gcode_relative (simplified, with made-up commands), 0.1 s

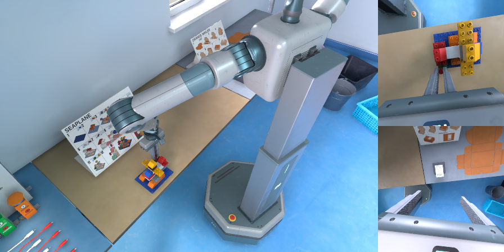R 414 -438 550, 0 0 -100, 0 -100 0, 128. L 280 516 55, 0 0 -100, -25 97 0, 14. Base. Camera -468 846 1168, 54 -40 -74, -59 -80 0

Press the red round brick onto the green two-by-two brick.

T2 G91 G1 X0.0 Y0.0 Z0.0 A0.0 B0.0 C0.0 S0.4
